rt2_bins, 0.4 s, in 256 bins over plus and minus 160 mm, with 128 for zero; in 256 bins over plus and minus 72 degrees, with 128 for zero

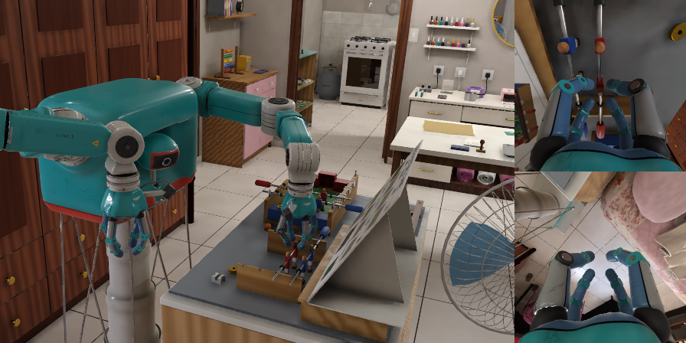R 270 -367 181, 0 -1 -100, 1 -100 1, 27, tips 0 -20 123, 21 0 123, 0 20 123, -21 0 123. L 508 -14 93, 0 1 -100, -70 -71 0, 30, tips 0 21 123, 21 0 123, 0 -22 123, -21 0 123. Base. Camera 852 -1131 675, -36 87 -33, 92 39 4

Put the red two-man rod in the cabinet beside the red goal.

0 128 128 128 128 128 128 200 128 128 128 128 128 128 128 128 128 128 128 128 128 128 113 128 128 129 194 128 128 128 128 128 128 128 128 128 128 128 128 128 128 128
